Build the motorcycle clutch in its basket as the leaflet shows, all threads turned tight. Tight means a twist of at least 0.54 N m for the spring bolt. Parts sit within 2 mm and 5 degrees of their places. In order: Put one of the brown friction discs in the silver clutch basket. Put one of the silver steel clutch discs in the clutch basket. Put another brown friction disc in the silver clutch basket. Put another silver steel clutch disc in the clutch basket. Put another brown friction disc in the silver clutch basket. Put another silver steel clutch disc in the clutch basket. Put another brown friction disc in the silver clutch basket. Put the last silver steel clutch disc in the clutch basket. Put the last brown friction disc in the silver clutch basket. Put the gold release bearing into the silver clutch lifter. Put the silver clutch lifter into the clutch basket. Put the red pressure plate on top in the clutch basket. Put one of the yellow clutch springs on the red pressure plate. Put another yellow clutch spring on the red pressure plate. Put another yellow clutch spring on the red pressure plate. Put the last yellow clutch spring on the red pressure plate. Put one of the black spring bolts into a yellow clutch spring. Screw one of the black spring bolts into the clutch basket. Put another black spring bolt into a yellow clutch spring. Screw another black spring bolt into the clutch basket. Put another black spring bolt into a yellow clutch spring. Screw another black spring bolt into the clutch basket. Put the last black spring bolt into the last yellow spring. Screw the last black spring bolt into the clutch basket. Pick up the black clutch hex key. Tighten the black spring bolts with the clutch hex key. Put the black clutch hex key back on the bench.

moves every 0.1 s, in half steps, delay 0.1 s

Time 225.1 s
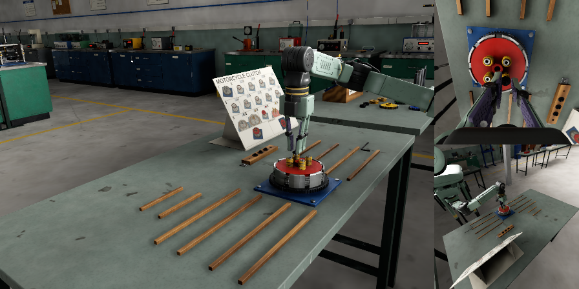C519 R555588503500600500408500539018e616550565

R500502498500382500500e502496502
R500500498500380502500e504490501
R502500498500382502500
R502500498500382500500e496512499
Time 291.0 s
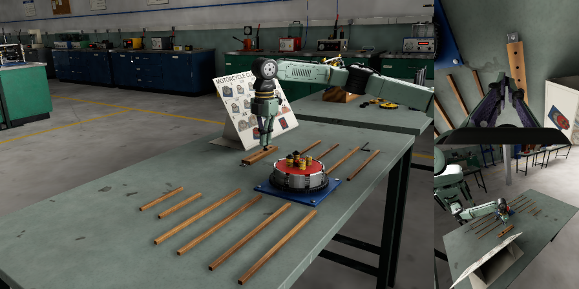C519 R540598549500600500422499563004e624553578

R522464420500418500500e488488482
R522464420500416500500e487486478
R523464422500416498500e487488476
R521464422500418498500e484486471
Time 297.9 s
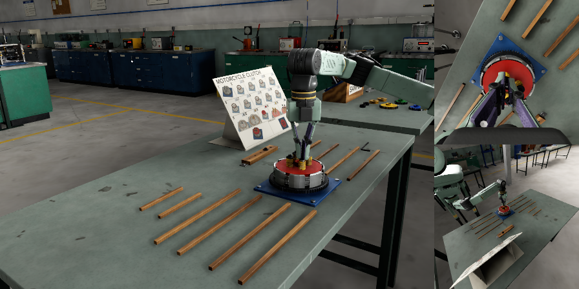C519 R557589489500600500401500516004e615543557

R498502502502620500500e504492499
R498502502500618500500
R500502502500616502500
R500502502502618500500e498504502
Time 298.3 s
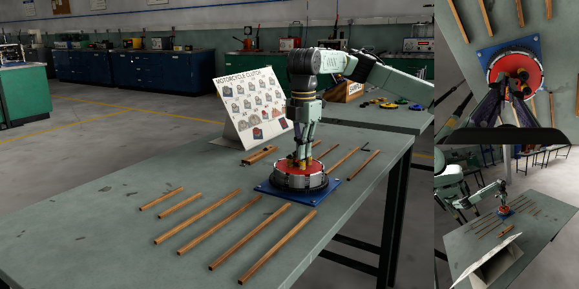C519 R557589490501600500450501587004e616540557

R500502502500618500500
R500502502500616500500e500502502
R500502500500616500500e500504502
R500502500502616500500
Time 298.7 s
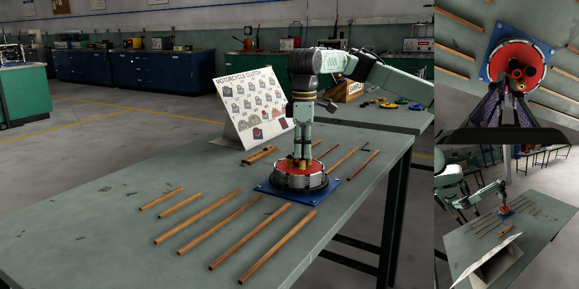C519 R558589490500600500536500593004e616540558

R500502500500618500500e498502500
R500502500500618500500
R500502500500620500500
R500502500500610500512
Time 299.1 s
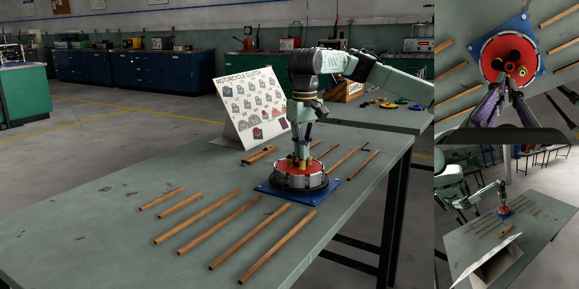C519 R558589489500600499595500531004e616540558

R500502500500568500500e508484498
R500502500500524500500
hold
R500500500500492500500
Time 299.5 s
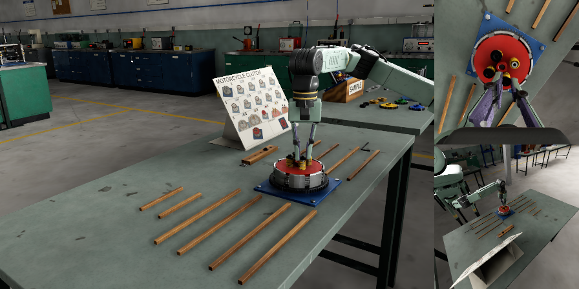C519 R558589489500600499598500478018e618537557

R500498502500448500500
R500496502500404500500e490520502
R498496502500386500500
R498498502502384500500e490522500
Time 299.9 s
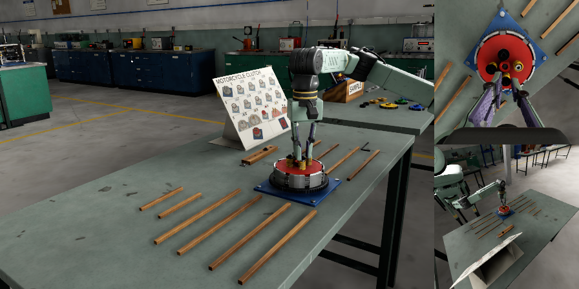C519 R558588490500600499599500516018e617539558

R498500500500382500500
R498500498500382500500e492522500
R498502500500382500500
R498500500500384500500e494518499
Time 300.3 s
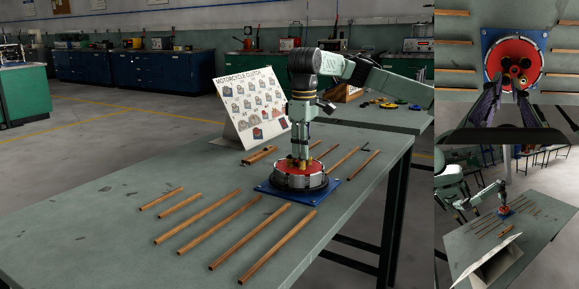C519 R557588490500600500550500587018e614545558

R498502500500380500500
R498500498500382500500e493516495
R498500498502384502500
R498500498500380502500e496512499
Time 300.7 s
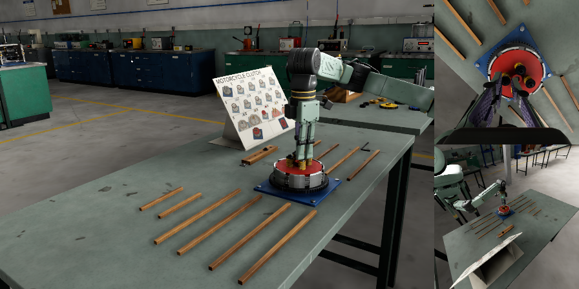C519 R557588490500600500454500589018e612550557

R500500498500382500500e502492500
R500500498500380500500e502490498
R500500498500382500500
R500500498500380500500e496514499
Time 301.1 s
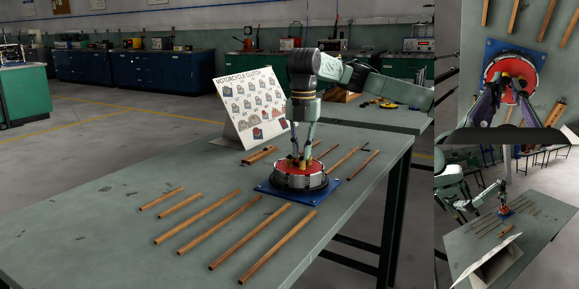C519 R557588489500600500405500531018e612549557

R500500498500382500500e502492500
R502500498500382500500e504488501
R502500500500380500500
R502500498500382500500e496514499
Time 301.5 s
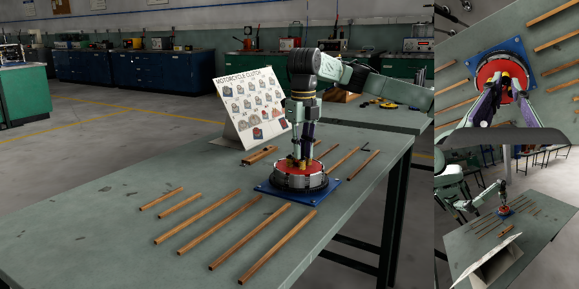C519 R557588489500600500424500435018e612550557

R502502498500382500500e502492500
R504500499500380502500e505486503
R502500502500380500500
R502502502500392500500e496514503
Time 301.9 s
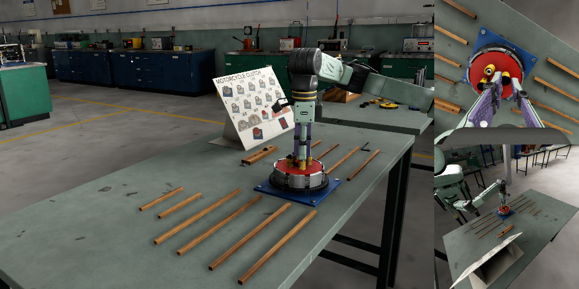C519 R557588489500600500492500400018e612549557

R502504500500432500500
R500500500500476500489
hold
hold
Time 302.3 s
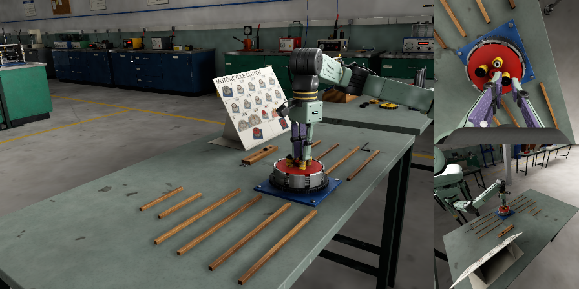C519 R558589489500600500544500410018e612552557

hold
hold
hold
R500500500500508500500
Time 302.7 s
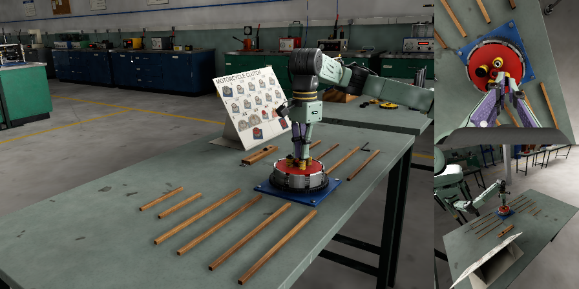C519 R558589489500600500543500410006e612552557

R500500500500550500500e504490501
R498500498500594500500
R498500498500614500500e506482499
R498500498500620500500
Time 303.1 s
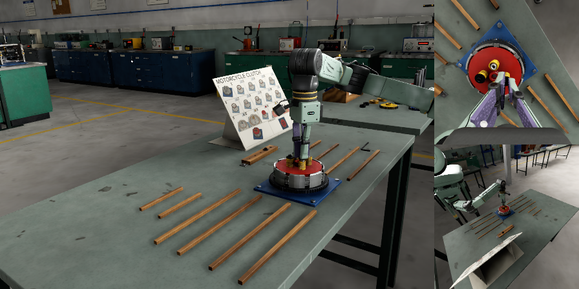C519 R558589489500600500509500400005e612550557

R496500501500618502500e506480501
R496500501500620502500
R496500501500620500500e508478498
R496500501500620500500
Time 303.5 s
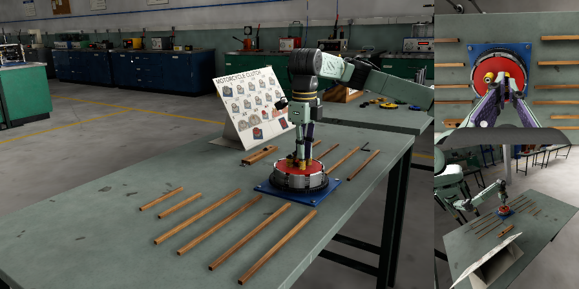C519 R557589489500600501420500439005e614545557

R496500503500620502500e510476500
R498500502500620502500
R498500502500618500500e512474500
R498500502500618500500e504492501
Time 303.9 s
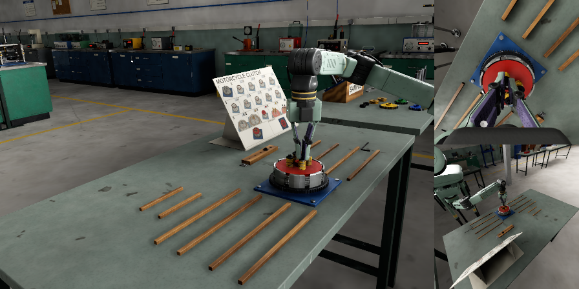C519 R557589489500600501401500514005e615541557

R498500502500618502500
R498500502500620502500
R500500502500616500500e501504504
R500500502500618500500
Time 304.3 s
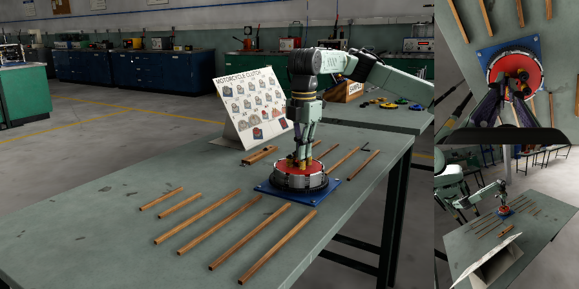C519 R557589490500600500449500586005e616539557

R500500502500618500500e500502502
R500500502500618500500
R500500502500620500500
R502500500502616500500e498504500
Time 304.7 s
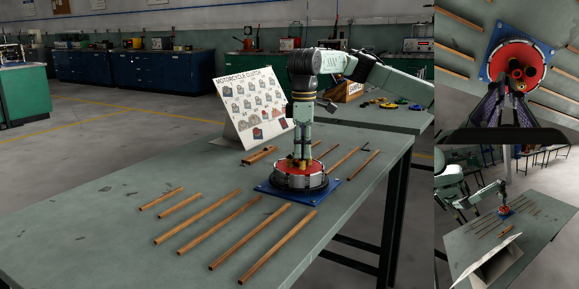C519 R558589490501600499546500589005e617539557

R502500500502618500500
R502500500500620500500e500502502
R500500500500618502500
R500500500500610500500
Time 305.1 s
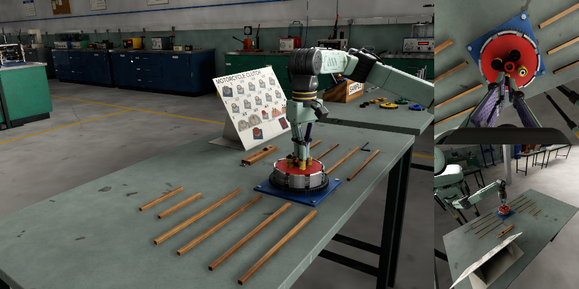C519 R558589489500600499598500520005e616539558

R500500500500568500500
R500500500500522500500
hold
hold
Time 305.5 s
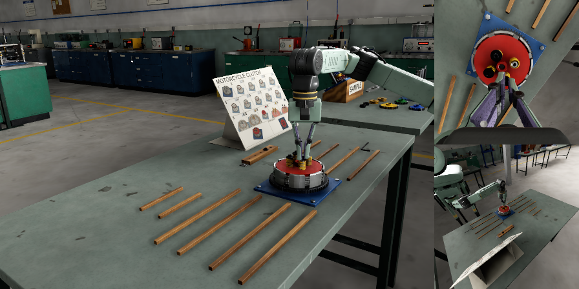C519 R558589489500600499598500478005e617538557

R500500500500500500512
hold
hold
hold
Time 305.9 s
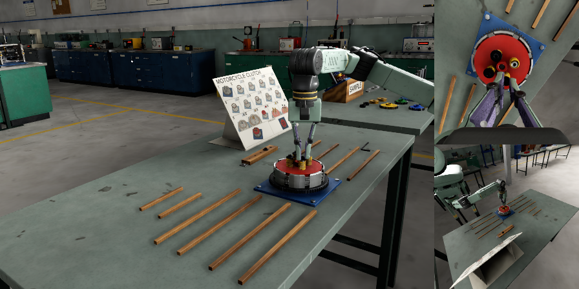C519 R558589489500600499598500478017e617538557

hold
hold
R500500500500474500500
R500498502500426500500
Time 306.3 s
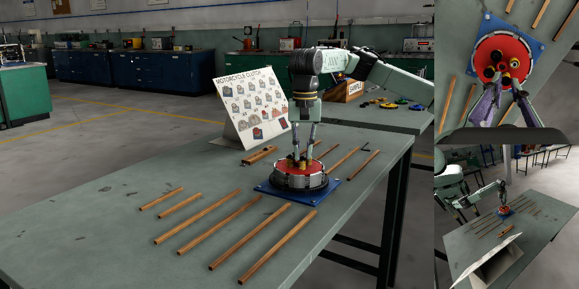C519 R558589489500600499598500480018e617538557

R500498502500392500500e491524504
R498498502500384500500
R498500502502380500500e492520500
R498502500500380500500
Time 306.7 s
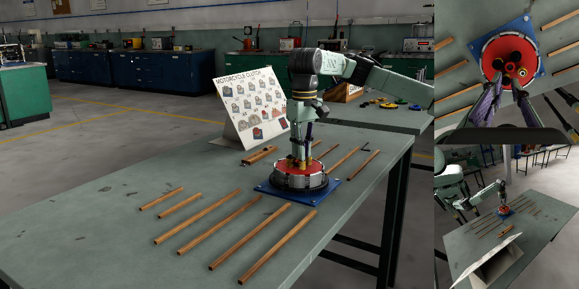C519 R558588490500600499583500556018e615543558

R498500500500380500500
R498500500500380500500e491522498
R498500500500380500500
R498500500500380502500e493514497
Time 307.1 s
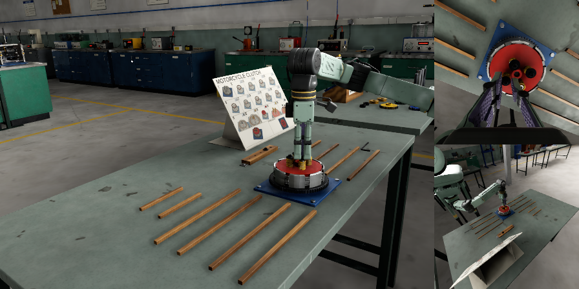C519 R557588490501600500509500600018e613548558

R498500498500380500500
R498500498500382500500e501490496
R498502498500380500500e504484497
R500498500500380502500
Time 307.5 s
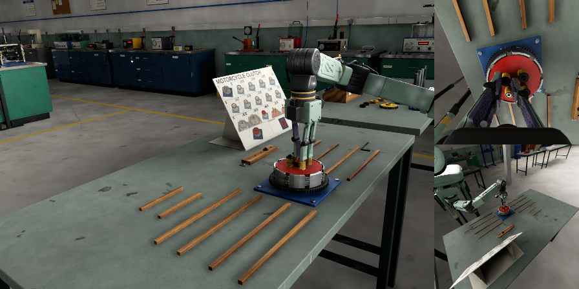C519 R557589490500600500427500568018e612550557

R500500498500382500500e496514499
R500500498500380500500e500496498
R499500496500384500500e504488499
R502500498500384500500
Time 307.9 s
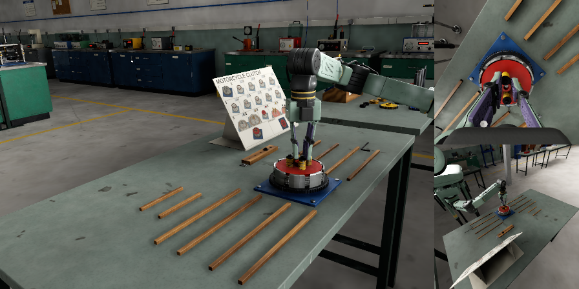C519 R557588489500600500403500474018e612549557

R502500498500382500500e496512499
R502500498500380500500e502494502
R502500500500382500500e505488503
R502500500500382500500
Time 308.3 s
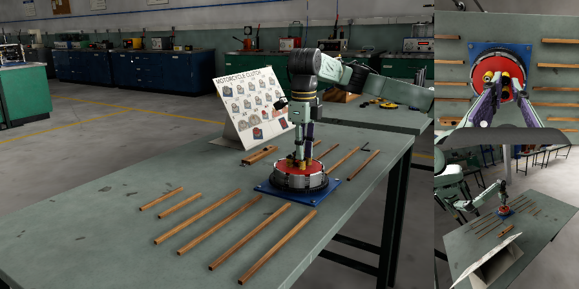C519 R557588489500600500449500414018e612550557

R502502500500382500500e498514502
R502504500500382500500
R502500502500410500489e498510502
R502500500500456500500
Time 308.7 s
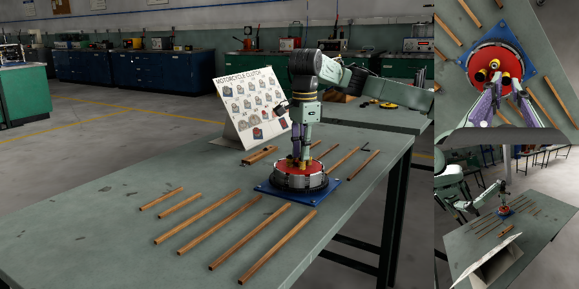C519 R558589489500600500539500408018e611552557

hold
hold
hold
R500500500
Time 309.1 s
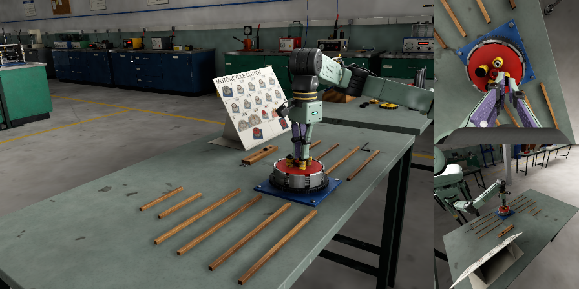C519 R558589489500600500543500410005e611552557

R500500500500526500500
R498500498500574500500e504490501
R498500498500608500500
R498500500500618500500e507484503
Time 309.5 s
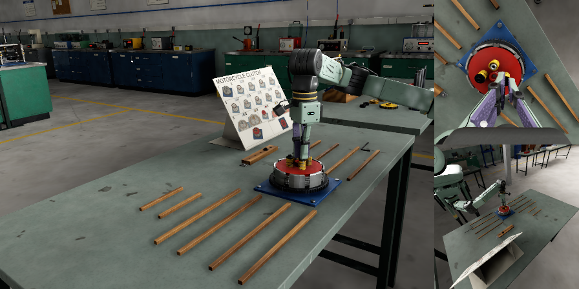C519 R557589489500600500498500400005e612551557

R498500500500620500500
R496500501500620500500e506480499
R496500501500618500500
R496500501500618502500e508478500
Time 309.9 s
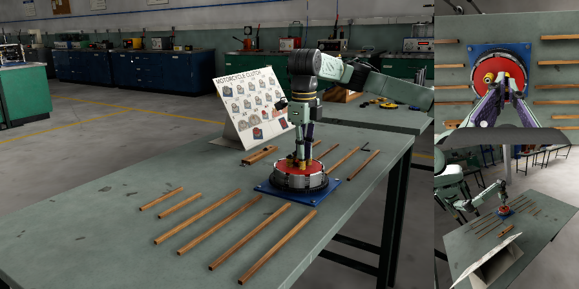C519 R557589489500600500427500432005e613548557

R496500503500618502500
R498500502500616500500e508478500
R498500502500618500500
R498500502500618500500e510476498
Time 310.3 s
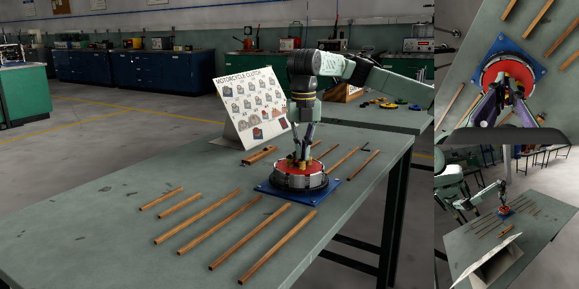C519 R557589489500600500401500515005e614544557

R498500502500616500500
R498500502500618500500e502494502
R498500502500620500500
R500500502502618502500
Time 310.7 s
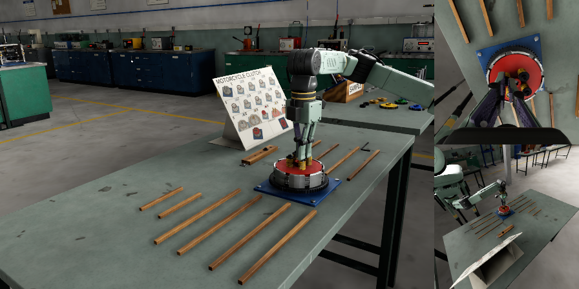C519 R557589490501600500449501586005e616540557

R500500502502618502500e500504502
R500500502500618500500
R500500502498618500500e501504504
R500500502500618500500
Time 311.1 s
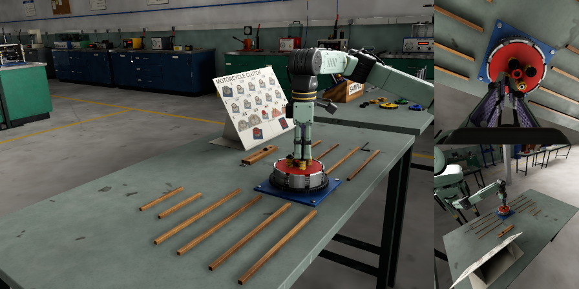C519 R558589490500600500546500589005e616540558

R500500500500618500500
R502500500502620500500e498504500
R500500500502618500500
R500500500500620500500
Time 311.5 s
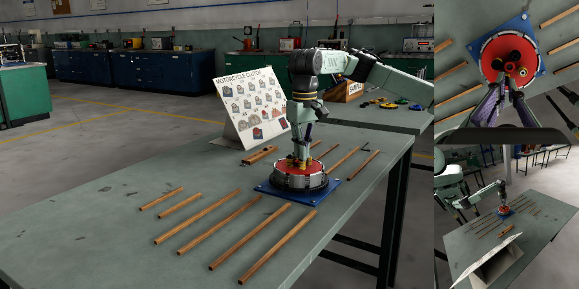C519 R558589489501600500598499520005e616540557

R500500500500592502512e510478498
R500500500500542500500
R500500500500512500500
hold
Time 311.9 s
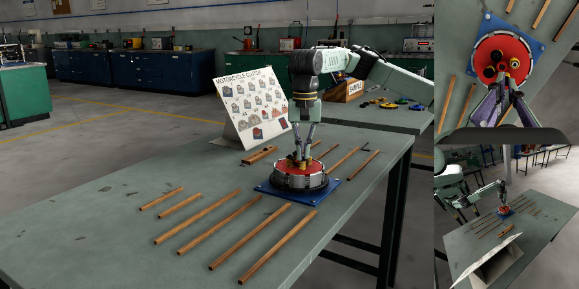C519 R558589489500600499598500478005e617537557

hold
hold
hold
hold
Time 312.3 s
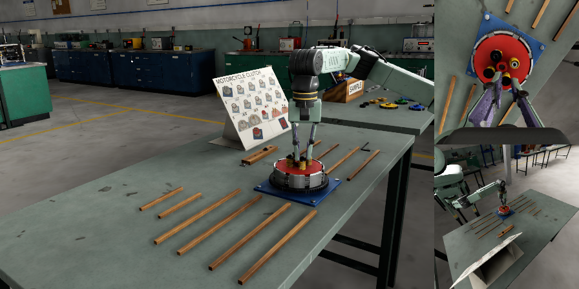C519 R558589489500600500598500478018e617537557

R500500500500472500500
R500498502500424500500e493516504
R500498502500394500500
R498500502500386500500e490524502
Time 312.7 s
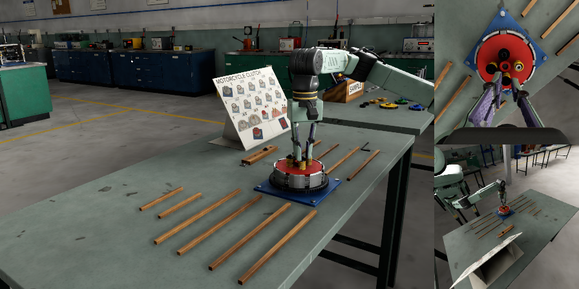C519 R558589490500600500596500526018e616540558

R498502502500384500500
R498500502500382500500e492522502
R498500500500380500500
R498500498502382500500e491518494
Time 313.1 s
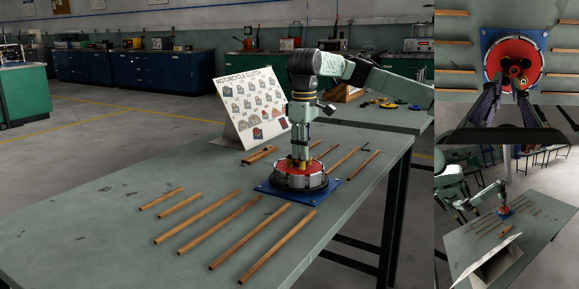C519 R558589490500600499551500586018e615544558

R498500498502380500500
R498500498500382500500e493516497
R498500500500382500500
R498500500500382500500e493518497
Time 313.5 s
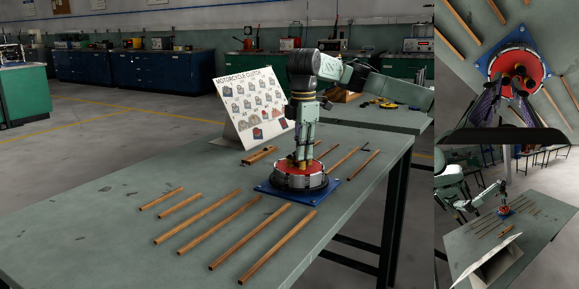C519 R557589490500600500464500593018e613549558

R498500498500380500500e500500498
R500502498500380500500e504488499
R500500498500380500500
R500500498500380500500e496510499
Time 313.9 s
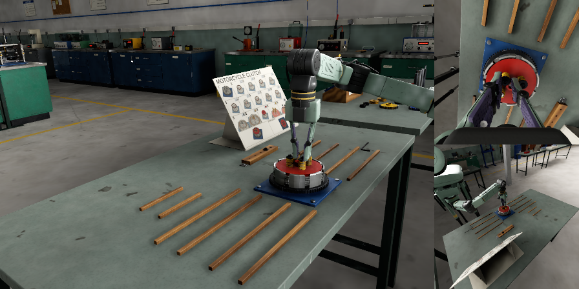C519 R557589490500600500405500530018e612549557

R500500498500382500500e500498500
R502500498500382500500e504488501
R502500498500382500500e502498502
R502500498500380500500
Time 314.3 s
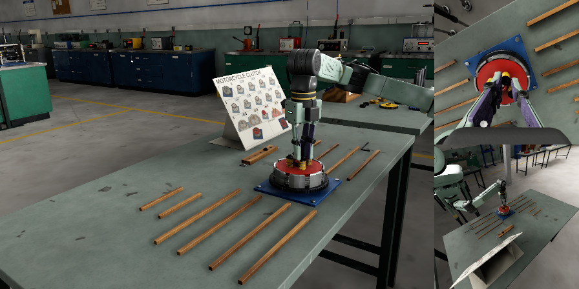C519 R557589489500600500417500445018e612550557

R502500498500380500500e500502502
R502500500500380500500e504486501
R504500501500382500500e503496504
R502502500498382500500
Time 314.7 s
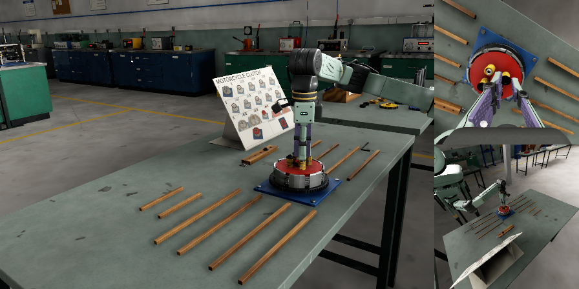C519 R558589489500600500503500400018e612550557

R500502500498408500500e496514503
R502502500500456500500
hold
hold
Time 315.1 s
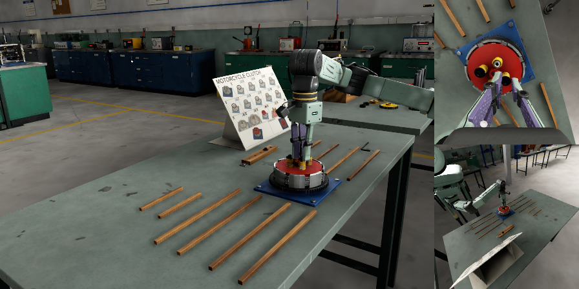C519 R558589489500600500544500410018e612552558

hold
R500500502500502500489
hold
R500498500500500500500
hold
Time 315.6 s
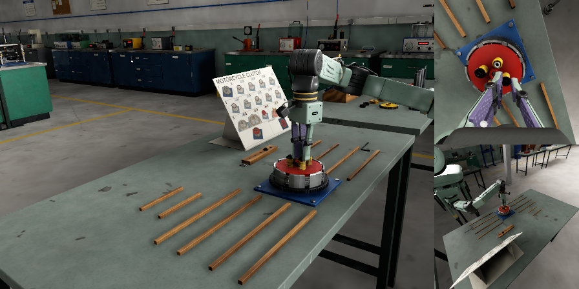C519 R558589489500600500543500410013e612552558

hold
R500500500
R500500500500526500500
R498500498500574500500e504488499
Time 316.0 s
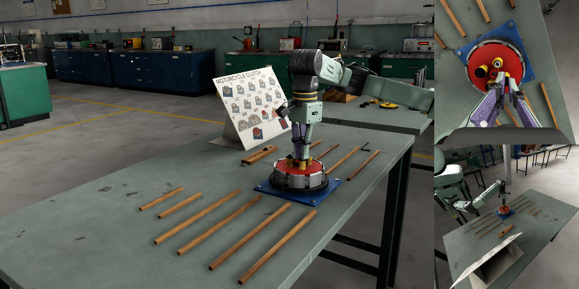C519 R558589489500600500541500409005e612552558

R498500498500608500500
R498500498500618500500e506482499
R498500500500618500500
R496500501500618500500e506480499
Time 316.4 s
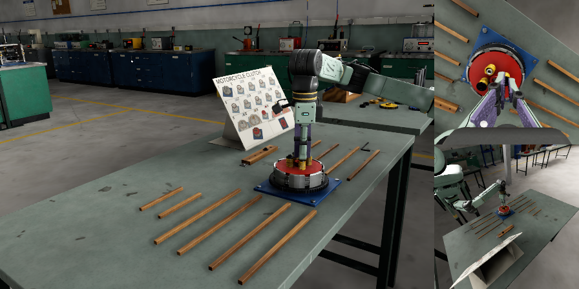C519 R557589489500600500475500403005e613549557

R496500501500618500500
R496500501500618500500e508478498
R496500503500620500500
R498500502500616502500e510476500
